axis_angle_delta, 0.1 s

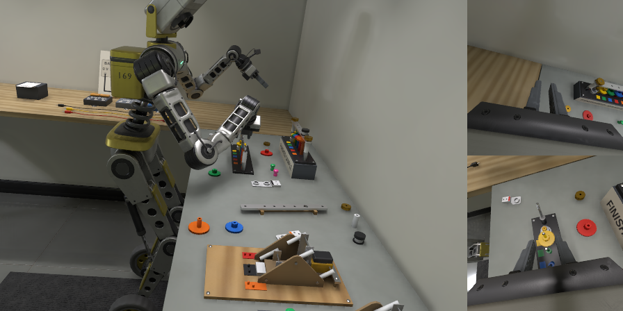R 372 49 89, 0 65 -76, 100 0 0, 40. L 476 350 253, 79 3 -62, 3 -100 0, 17. Base. Camera 252 -1295 535, 6 93 -37, 99 -3 10

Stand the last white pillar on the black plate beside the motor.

right position: 0.9 -2.7 1.8; rotation: 0.00 0.00 -1.00 3.0
left position: 0.0 0.0 0.0
base: 0.0 0.0 0.0
